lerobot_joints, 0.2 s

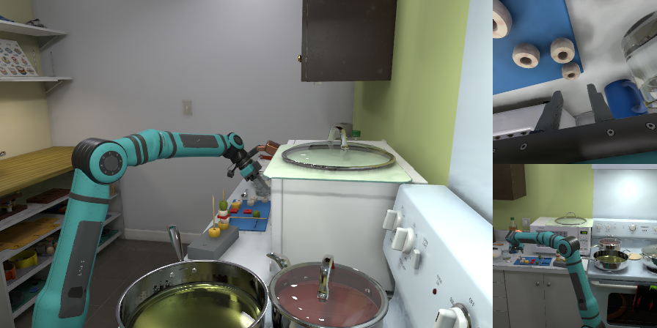R joints -53 15 83 -36 65 72, 649 585 61, 61 -8 -79, 14 99 0, 39. Base. Camera 642 -783 491, -5 97 -23, 100 5 -2
{"j1.pos": -53.2, "j2.pos": 15.5, "j3.pos": 83.5, "j4.pos": -36.3, "j5.pos": 65.3, "j6.pos": 72.2, "grip.pos": 35, "forward.pos": 0.0, "left.pos": 0.0, "turn_left.pos": 0.0}

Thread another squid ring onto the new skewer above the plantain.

{"j1.pos": -53.2, "j2.pos": 15.6, "j3.pos": 85.5, "j4.pos": -36.9, "j5.pos": 63.5, "j6.pos": 73.6, "grip.pos": 35, "forward.pos": 0.1, "left.pos": 0.2, "turn_left.pos": 0.0}
